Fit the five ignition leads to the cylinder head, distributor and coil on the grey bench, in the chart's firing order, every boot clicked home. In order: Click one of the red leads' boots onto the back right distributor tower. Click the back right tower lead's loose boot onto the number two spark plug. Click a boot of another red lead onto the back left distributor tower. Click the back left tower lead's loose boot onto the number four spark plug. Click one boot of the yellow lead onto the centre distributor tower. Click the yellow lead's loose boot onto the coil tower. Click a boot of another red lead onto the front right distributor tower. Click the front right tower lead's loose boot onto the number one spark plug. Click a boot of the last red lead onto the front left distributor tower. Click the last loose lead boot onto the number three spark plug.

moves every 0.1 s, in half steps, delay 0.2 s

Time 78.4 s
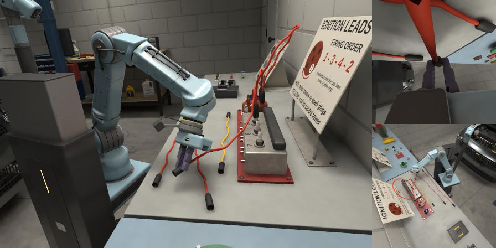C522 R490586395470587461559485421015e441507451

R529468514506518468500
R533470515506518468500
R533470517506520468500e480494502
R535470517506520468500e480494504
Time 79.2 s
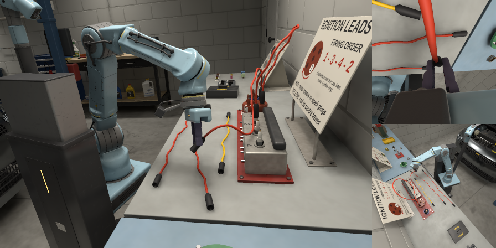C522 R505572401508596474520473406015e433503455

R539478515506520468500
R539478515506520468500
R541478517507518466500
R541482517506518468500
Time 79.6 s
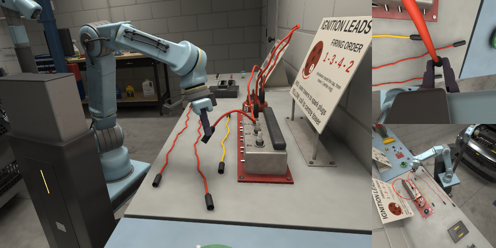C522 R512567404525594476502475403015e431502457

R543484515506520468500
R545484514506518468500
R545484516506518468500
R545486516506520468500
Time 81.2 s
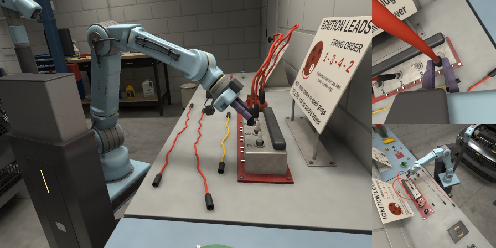C522 R541560411567567468457500410015e436503460

hold
hold
hold
hold
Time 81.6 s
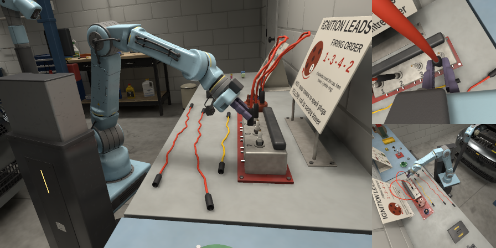C522 R541560411567568468457500410015e436503460

hold
R523504488500500498500
R540508477500500496500
R532514480
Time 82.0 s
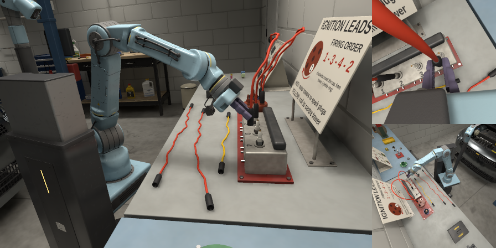C522 R543560410567567468457500410015e438503459

R509516493
R500520500
R500522502
R500514502
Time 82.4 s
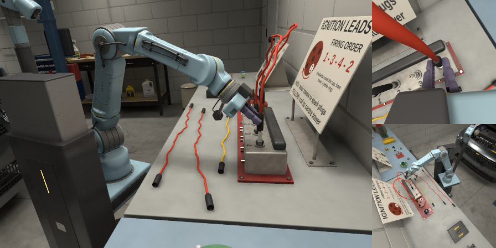C522 R547564407568566468457501410015e441505456

hold
hold
R500500500502500500500
R500504500
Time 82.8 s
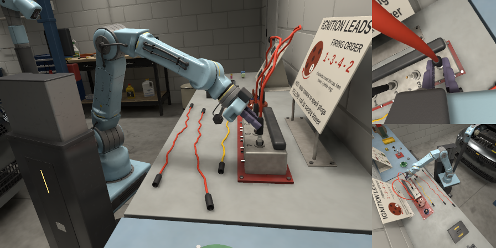C522 R547566407568566468457501410015e442506456

R500520500
R500534500
R500538500
R500538500
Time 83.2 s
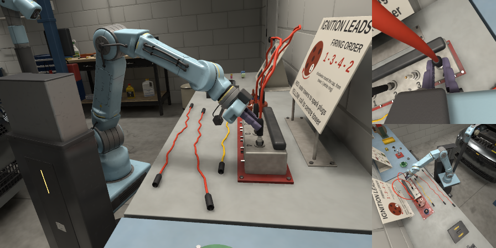C522 R547568407569565468457501410015e442506456

hold
hold
R500530500
R500528500
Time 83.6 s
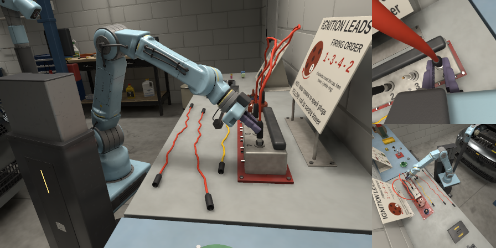C522 R547569407570564468457501410015e443506456

R500518500
R500502500
R500498500
hold
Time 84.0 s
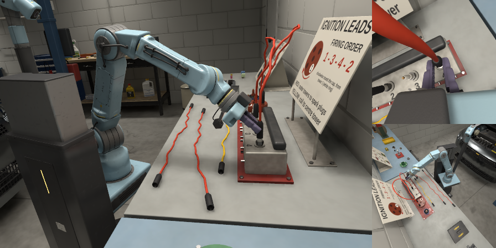C522 R547569407568566468457501410015e442506456

hold
hold
hold
hold
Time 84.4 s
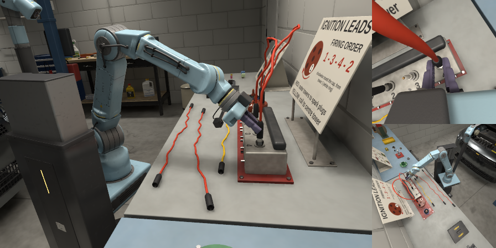C522 R547569407568566469457501410015e443506456

hold
R500498500500500502511
hold
hold
R498500500502500500500
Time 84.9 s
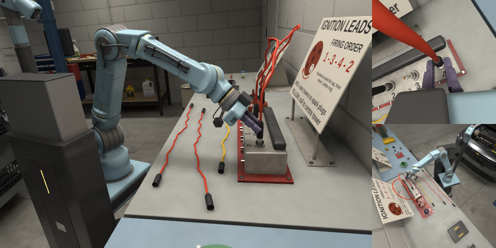C522 R547569407568566468457501410027e443506456

hold
hold
R481484511498500500515
R464470519498496504500
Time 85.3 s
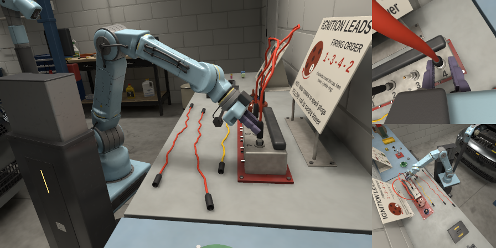C522 R547568408568567469457501410026e442506456

R464472519491488509500
R477490510485480517500
R481494509482476521500
R481494507482476521500e485498493
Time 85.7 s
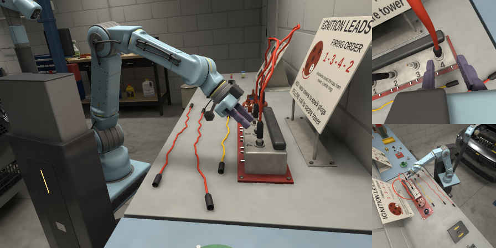C522 R540564411565570470468490406041e436503459

R480496504482476521500e487498493
R480496504482474521500
R481498507482474521500
R480500504482476521500
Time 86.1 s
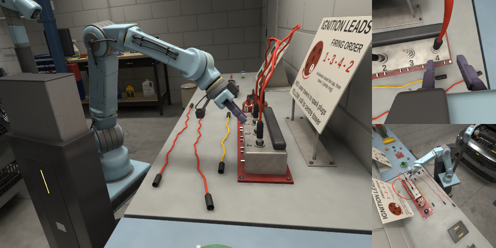C522 R535562412559576472489474404041e433502458

R480500504482476521500
R480500504482476521500
R480502504482476521500
R480504504482476521500
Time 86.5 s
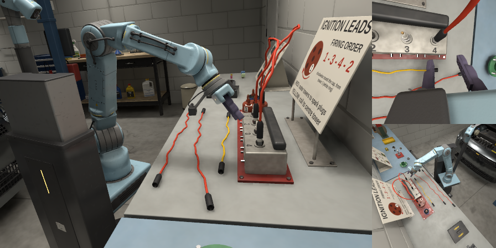C522 R531563413551581472511461409041e432502459

R480506502482476521500
R480508500482476521500
R482510501482476521500
R482512503482476521500
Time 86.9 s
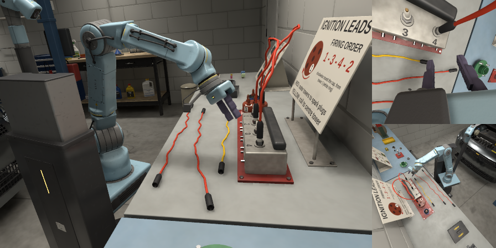C522 R526564414543585469534453419041e431501460

R482512503482476521500
R482512501482476521500
R482512501482476521500
R482512501482476521500
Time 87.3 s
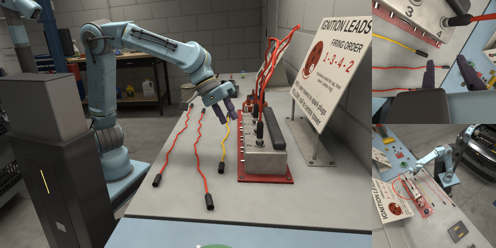C522 R522567414536586465556450434041e431501461

R484512501482476519500
R484514501482476519500
R484514503482476521500
R486514501482474521500
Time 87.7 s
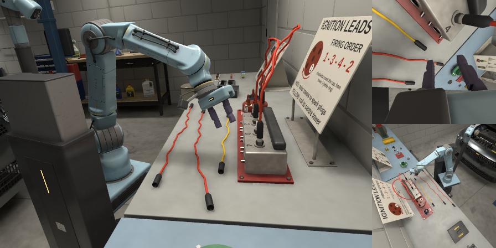C522 R519570415530586459574452453041e431501463

R486516503482474521500
R486516503482476521500
R488516503480476521500
R488516501480476521500
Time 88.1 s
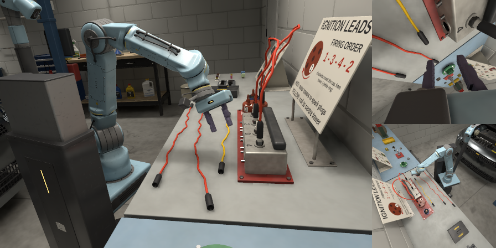C522 R516573415524585453588460475041e431500464

R488516503482476521500
R488516501482476521500
R490516503482476521500e502500496
R490516503482476521500
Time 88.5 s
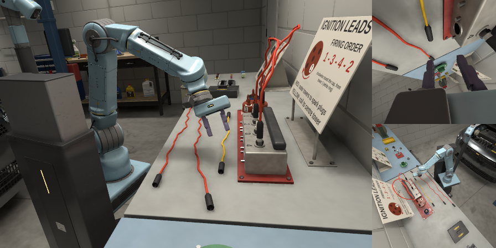C522 R513576416521581446596471494041e431500465

R488516501482476521500
R490516503482476521500
R490516501482476521500
R492516499482478519500
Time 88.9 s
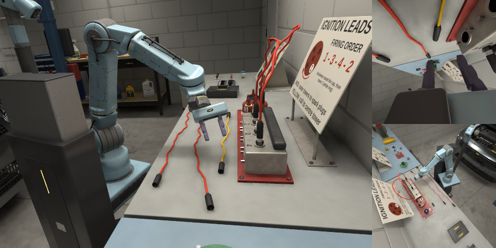C522 R511580416519577439598488515041e432500465

R498520496489484513500
R503526492496492506500
R505520492498498502500
hold
